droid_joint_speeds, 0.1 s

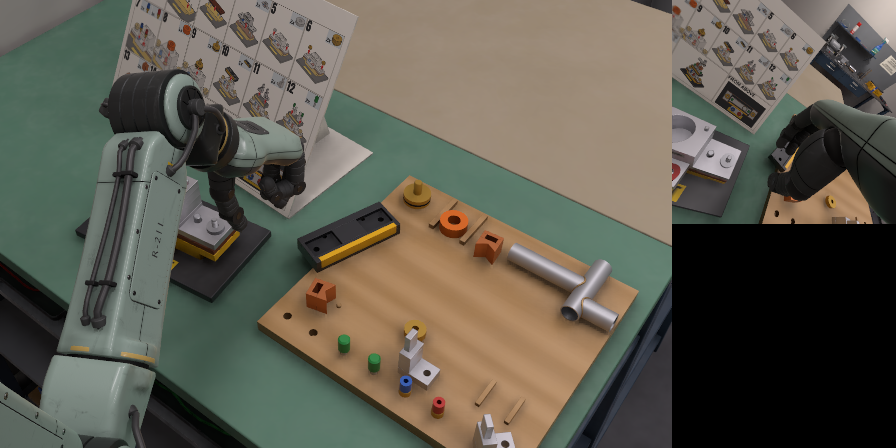R joints -13 9 109 -19 -85 29, 612 71 139, 0 0 -100, 94 -34 0, 40, tips 19 27 149, 30 86 150, 8 86 150, -13 48 80. Torso joints 807. Base. Camera 15 -265 819, 64 25 -73, 36 -93 -1

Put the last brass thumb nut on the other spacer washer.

[0.49, -0.18, 0.08, 0.17, 0.17, -0.18, 0.65, 0.000, 0.000, 0.000, 0.000, 0.000, 0.000, 0.000, 0.000, 0.000, 0.000, 0.000, 0.000, 0.000, 0.000, 0.000, 0.00]
